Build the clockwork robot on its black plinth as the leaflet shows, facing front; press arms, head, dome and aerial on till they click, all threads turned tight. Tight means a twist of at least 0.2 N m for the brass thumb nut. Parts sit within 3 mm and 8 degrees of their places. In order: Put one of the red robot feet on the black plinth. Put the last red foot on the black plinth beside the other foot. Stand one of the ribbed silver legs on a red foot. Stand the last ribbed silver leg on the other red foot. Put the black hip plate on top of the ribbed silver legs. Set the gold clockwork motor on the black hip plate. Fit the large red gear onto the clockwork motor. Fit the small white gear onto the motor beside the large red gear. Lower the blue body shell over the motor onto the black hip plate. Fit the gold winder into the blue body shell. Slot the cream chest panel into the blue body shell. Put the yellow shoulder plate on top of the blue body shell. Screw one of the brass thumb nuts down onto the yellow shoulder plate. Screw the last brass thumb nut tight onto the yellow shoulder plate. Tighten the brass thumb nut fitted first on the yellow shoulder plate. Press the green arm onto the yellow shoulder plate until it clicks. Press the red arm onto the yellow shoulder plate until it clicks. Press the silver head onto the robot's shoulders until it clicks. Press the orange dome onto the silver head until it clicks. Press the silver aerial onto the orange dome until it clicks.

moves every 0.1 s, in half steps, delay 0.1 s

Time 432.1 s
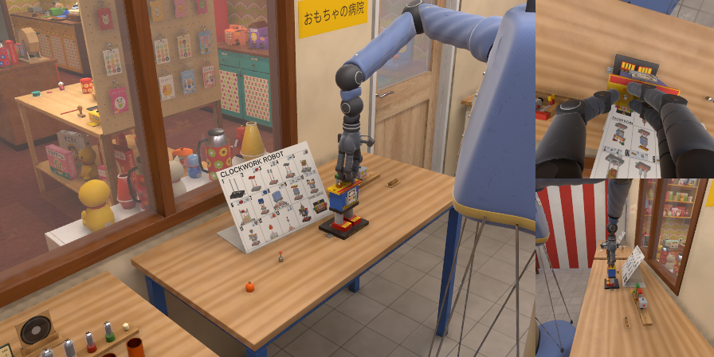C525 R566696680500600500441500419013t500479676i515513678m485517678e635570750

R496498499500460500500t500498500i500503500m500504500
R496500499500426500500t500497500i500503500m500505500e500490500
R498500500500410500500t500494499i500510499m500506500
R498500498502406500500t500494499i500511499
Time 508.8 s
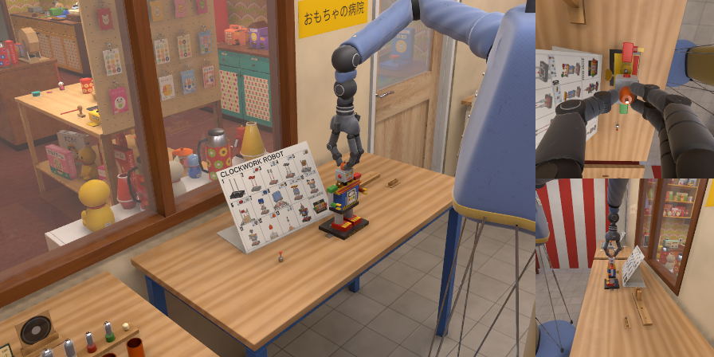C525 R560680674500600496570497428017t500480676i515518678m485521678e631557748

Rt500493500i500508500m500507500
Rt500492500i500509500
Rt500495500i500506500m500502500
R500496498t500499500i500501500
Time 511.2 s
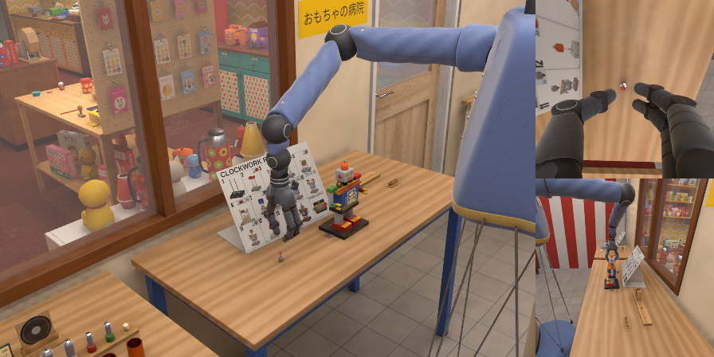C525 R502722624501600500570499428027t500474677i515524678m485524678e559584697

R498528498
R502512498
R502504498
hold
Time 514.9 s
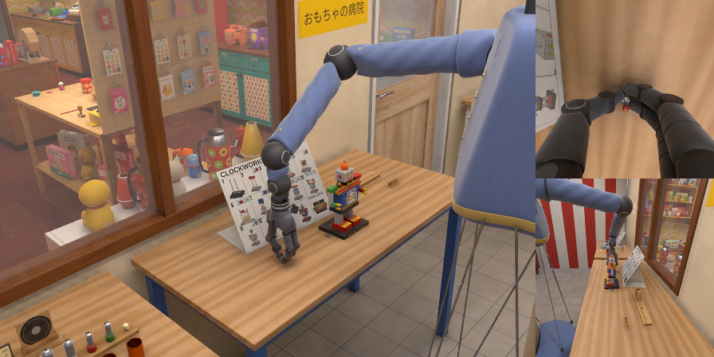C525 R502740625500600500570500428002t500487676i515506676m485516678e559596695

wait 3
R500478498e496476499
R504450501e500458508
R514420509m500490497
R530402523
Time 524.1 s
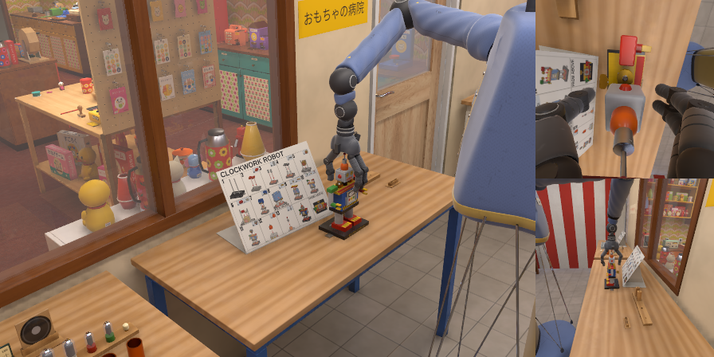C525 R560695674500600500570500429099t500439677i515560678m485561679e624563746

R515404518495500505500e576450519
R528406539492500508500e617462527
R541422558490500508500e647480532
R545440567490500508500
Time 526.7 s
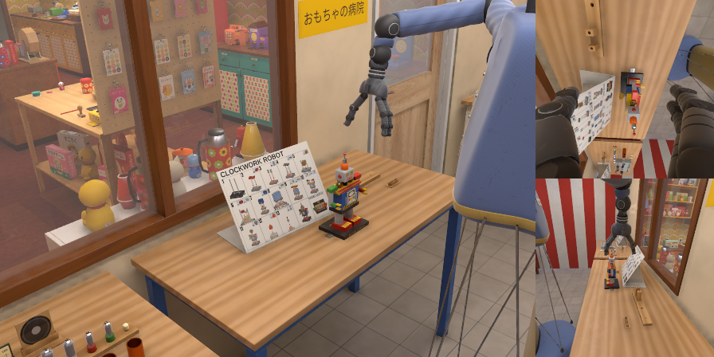C525 R585661713482597482570500428152t500410678i515588679m485589678e705566751

Rt500500499i500499500m500499500
R501502496498502498500t500510500i500490500m500490500
R499504496495506495500t500512500i500488500m500488500
R495508495493508492500t500511500i500489500m500489500
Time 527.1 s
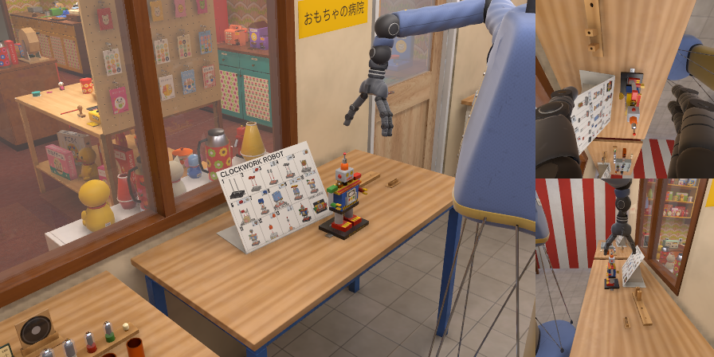C525 R585661713483597481569498427146t500415677i515583679m485583678e703566752

R495512495492512488500t500508500i500489500m500489500
R495512495491516486500t500506500i500489500m500489500
R493512494489518483500t500506500i500489500m500489500
R493514494488520481500t500506500i500489500m500489500
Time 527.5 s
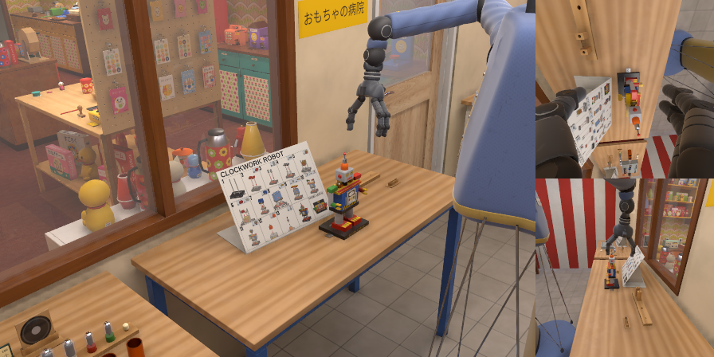C525 R584664712490596476560487421121t500426677i515569678m485569678e696564753

R491518494488522479500t500507500i500489500m500488500
R489520494487524477500t500508500i500489500m500488500
R489520494485526474500t500509500i500489500m500488500
R489520494484530472500t500509499i500489498m500488496e442494504
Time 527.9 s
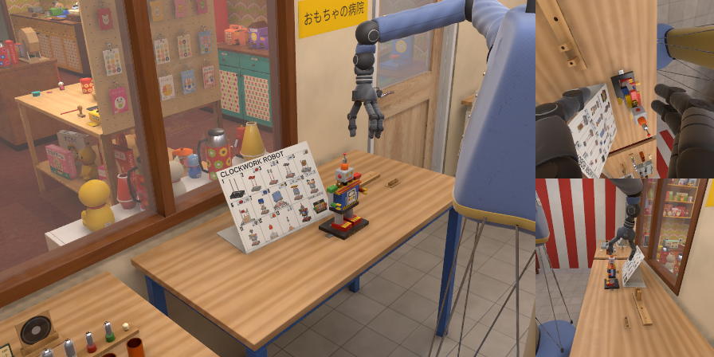C525 R582667711500595468545472415101t500433677i515557678m485556678e687563754

R489522494482532469500t500509499i500488493m500488491e444496504
R489524494482532469500t500509500i500488488m500487485e442506502
R489526494480534469500t500509500i500487484m500488486e447514501
R487528493480534469500t500511494i500489488m500489491
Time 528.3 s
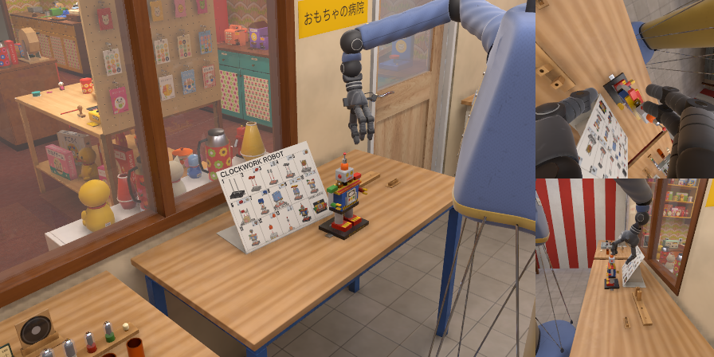C525 R580672710513587452510451414069t500446677i515539669m485537666e671563755

R487530493479534467500t500512489i500490494m500490496
R487530493478534469500t500512486i500491499m500494499
R487530493480534471500t500512488i500495500m500495500
R490532492479532473500t500510492i500495500m500495500
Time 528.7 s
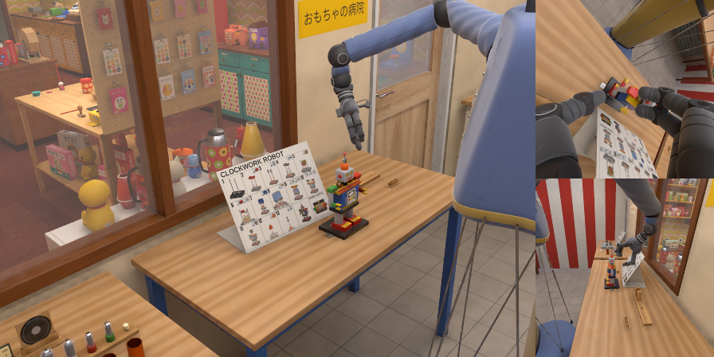C525 R577678709517575436479440423044t500460666i515527660m485527660e663568755

R490532492478528477500t500507497i500496500
R488532491480524481500t500505499
R488532491479522485500t500505500
R490534492479520491500t500503500
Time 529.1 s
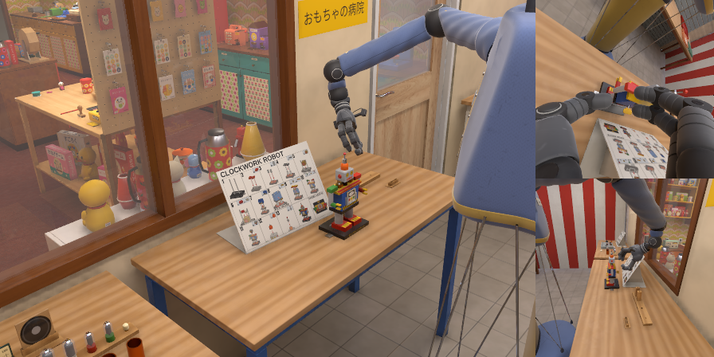C525 R574685708514558420450435443028t500471658i515522660m485522660e656579754

R490534492482516498500t500505499i500498499m500498499e498534502
R488534489483510504500t500504500i500499500m500499500
R486534489484506509500t500503499i500497499m500497499
R488536489485504513500t500506497i500495498m500495498
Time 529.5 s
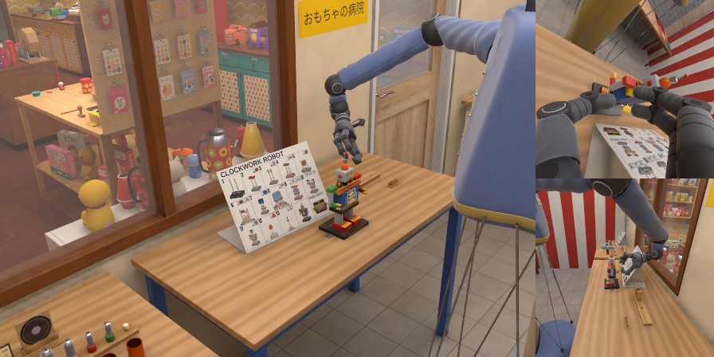C525 R571692706507546411444428458022t500477658i515521660m485521659e654586754

R488534489486504517500t500500501i500501501m500501501
R488532487488502520500i500503501
R486532487489500520500
R485532484489498520500
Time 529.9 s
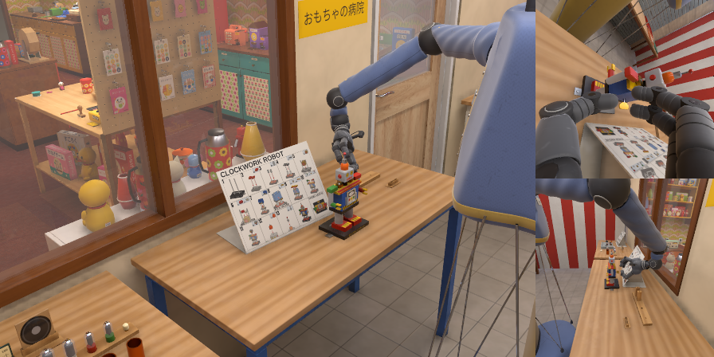C525 R568699704501537407454418467020t500478659i515520660m485521660e652594753

R485532484489498520500
R485530484489500520500
R485530482488502518500
R484528480488500516500
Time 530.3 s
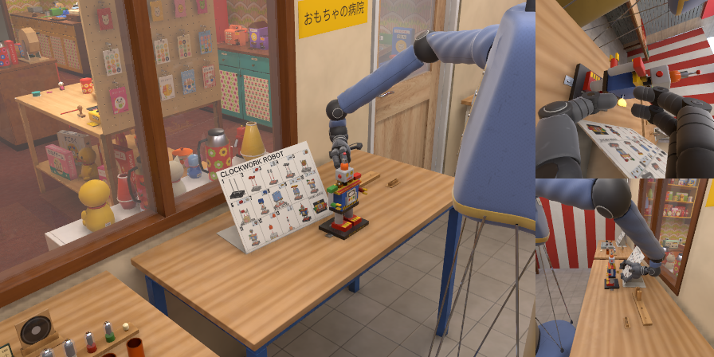C525 R565705702498530405466410473022t500477659i515521660m485521660e649599751

R482524480491502512500
R484522478492502510500
R488522479490502510500
R486518479490502508500
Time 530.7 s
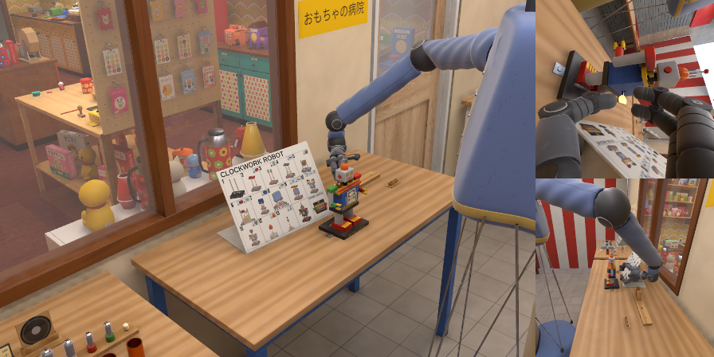C525 R561711698495521402475405480022t500477659i515522660m485521660e645607749

R488516479492502507500
R488512481494502507500
R490510479494502507500
R490506479495502505500
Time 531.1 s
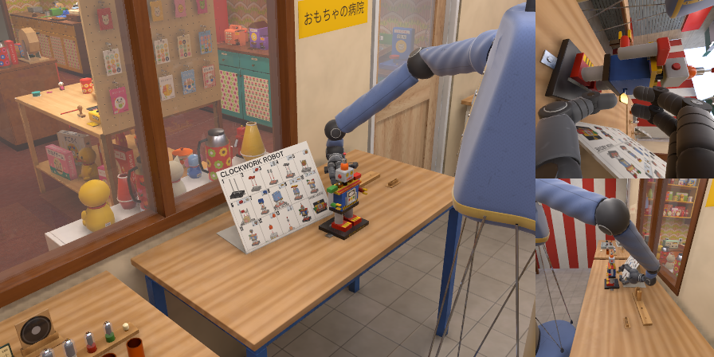C525 R557714694493514401482402487022t500477659i515522660m485521660e643614747

R492506482495502505500
R491504484495502505500
R495504485495500503500
R497504487497500503500
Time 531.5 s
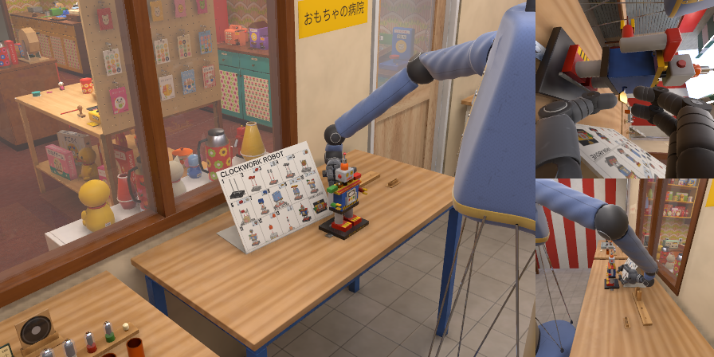C525 R555715690492510401485401492022t500477659i515522660m485521660e642618745

R496502489
R498500491500500502500
hold
hold
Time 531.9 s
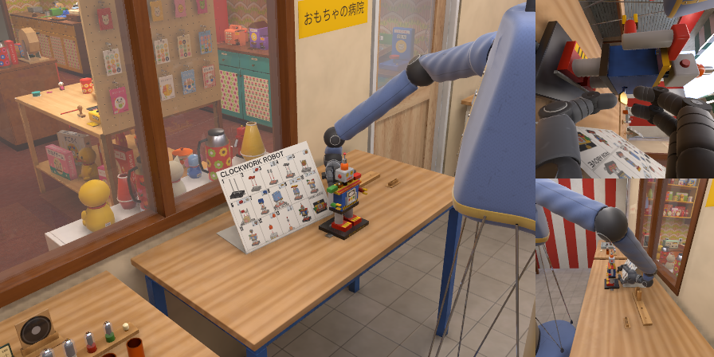C525 R554716688493508401487401493022t500477659i515522660m485521660e642619745

hold
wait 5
R494504489497500503500
R490506479495500505500
R489506475492500507500
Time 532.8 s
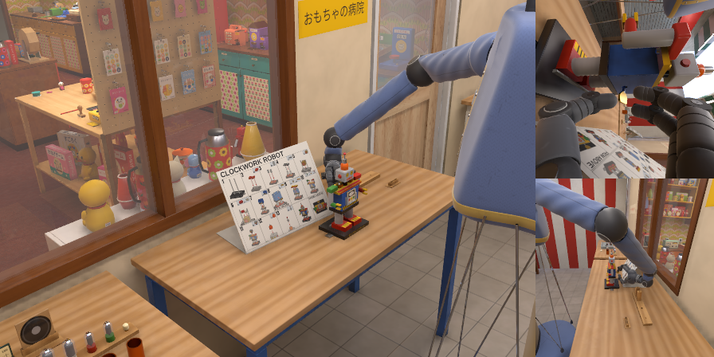C525 R553716687492507401489401494022t500477659i515522660m485521660e641621744

R491504477492500507500
R490502479495500505500
R492500482497500503500
R497500487498500502500
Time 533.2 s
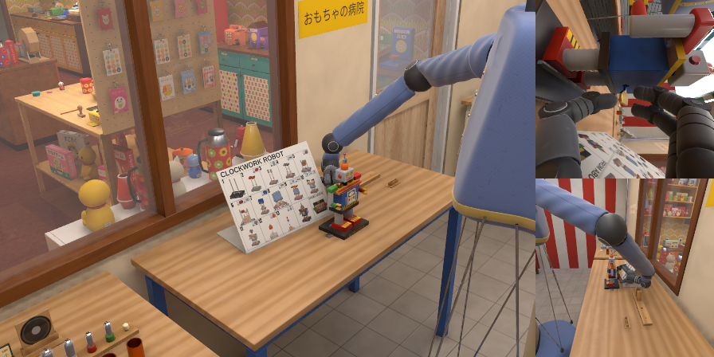C525 R551717683493502400493400499022t500477659i515522660m485521660e639624743

hold
hold
hold
Rt500506500i500495500m500495500
hold
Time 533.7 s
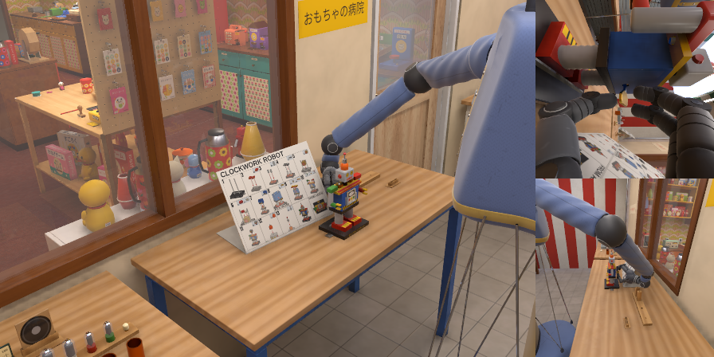C525 R551717682493501400493400500021t500477659i515521660m485521660e639625742

Rt500505500i500495500m500495500
Rt500503500i500495500m500495500
Rt500503500i500495500m500495500
Rt500503500i500495500m500495500
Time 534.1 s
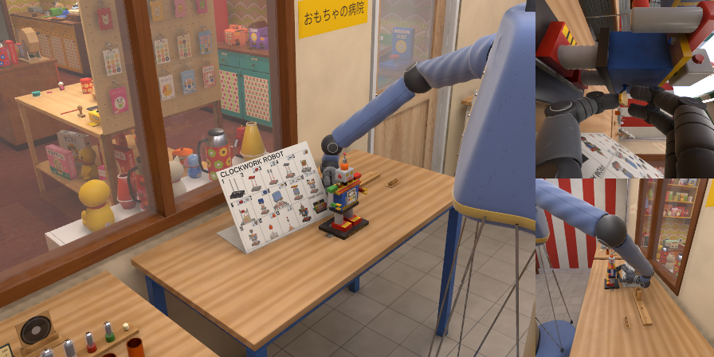C525 R551717682493501400493400500009t500484659i515515660m485515660e639625742

Rt500504500i500495500m500495500
Rt500504500i500495500m500495500
Rt500505500i500495500m500496500
Rt500501498i500499499m500499499
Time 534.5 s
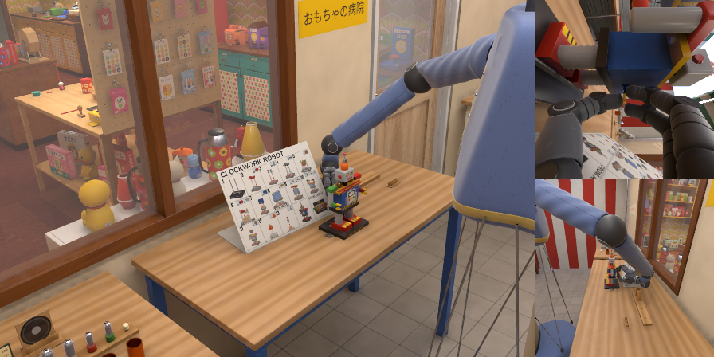C525 R551717682493501400493400500001t500487659i515510661m485510661e639625742

Rt500503496i500497497m500497497
Rt500505495i500496496m500496496
hold
Ri500495498m500496498
